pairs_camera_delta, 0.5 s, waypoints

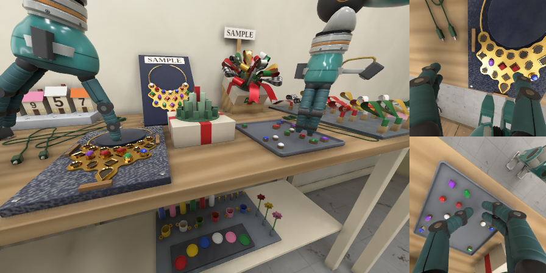R 240 -27 343, -1 92 39, -58 31 -75, 14, tips 0 -16 146, 12 15 147, -12 15 147. L -231 -15 239, -24 92 30, 92 12 37, 126, tips 0 75 146, 12 -74 147, -12 -74 147. Base. Head -16 23. Camera 1010, 0 -92 -38

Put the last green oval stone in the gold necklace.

R: position x=+36 y=+13 z=+14 rotation rx=+0.0 ry=-3.9 rz=-1.7 grip=+1 thumb thumb_x=+0 thumb_y=+0 thumb_z=+1 index index_x=+0 index_y=+0 index_z=+0 middle middle_x=+0 middle_y=+0 middle_z=+0 | L: position x=+0 y=+0 z=+0 thumb thumb_x=+0 thumb_y=-1 thumb_z=+0 | base forward=+0 left=+0 turn_left=+0.0
